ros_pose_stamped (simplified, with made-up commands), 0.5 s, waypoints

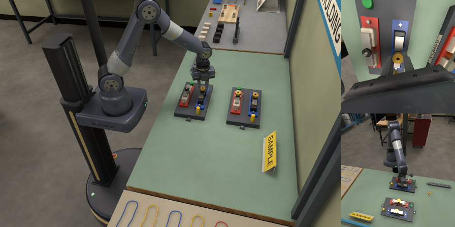R 457 219 941, 1 0 -100, 92 38 0, 27. Base. Camera 657 -912 1816, -24 70 -67, 96 27 -6
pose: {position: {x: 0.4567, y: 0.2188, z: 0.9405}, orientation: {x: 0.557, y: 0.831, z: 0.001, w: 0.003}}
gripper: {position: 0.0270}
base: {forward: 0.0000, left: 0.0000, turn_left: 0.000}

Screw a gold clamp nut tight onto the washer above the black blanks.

pose: {position: {x: 0.4555, y: 0.2200, z: 0.9407}, orientation: {x: 0.907, y: 0.421, z: 0.005, w: 0.001}}
gripper: {position: 0.0170}
base: {forward: 0.0000, left: -0.0001, turn_left: 0.000}
